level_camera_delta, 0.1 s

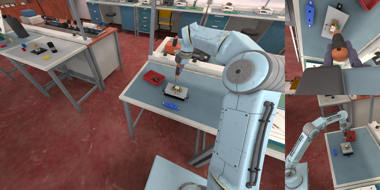R 223 381 541, 1 100 3, -15 -3 99, 30. Camera 599, 0 75 67, 100 0 0

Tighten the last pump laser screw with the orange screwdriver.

R493502501499551500492
